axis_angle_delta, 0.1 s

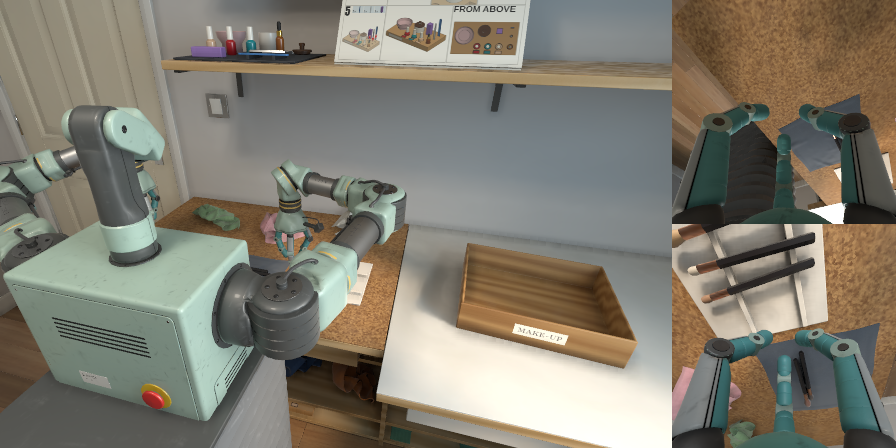R 500 -45 79, 0 0 -100, -71 70 0, 30, tips 0 -23 147, 19 12 147, -19 12 147. L 429 369 171, 1 0 -100, 100 -1 1, 40, tips 0 28 147, 24 -14 146, -24 -14 146. Base. Camera -337 -390 666, 85 22 -47, 26 -97 1

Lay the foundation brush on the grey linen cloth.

right position: 0.3 -3.0 -0.1; rotation: -0.01 0.01 -1.00 9.0; gripper: 3.0; thumb: 0.0 0.0 0.0; index: 0.0 0.0 -0.1; middle: 0.0 0.0 0.0
left position: 0.0 0.0 0.0; thumb: 0.0 0.0 0.1; index: 0.0 0.0 0.0; middle: 0.0 0.0 0.0
